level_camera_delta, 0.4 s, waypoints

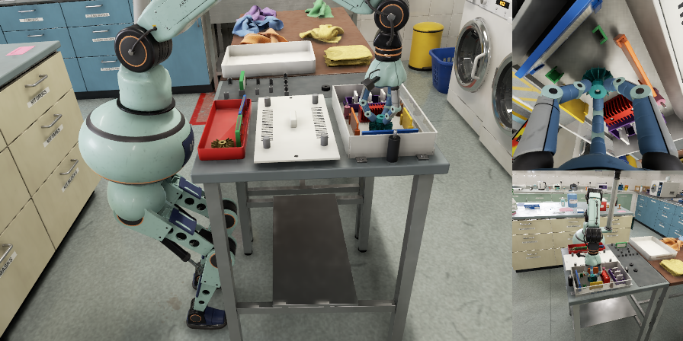R 285 467 947, 0 100 0, -34 0 94, 22, tips 0 -19 146, 17 8 146, -15 10 147. Base. Camera 513, -4 54 84, 100 7 0

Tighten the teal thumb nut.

R500500500501609500484t500509496i487495494m511493494 B500500500
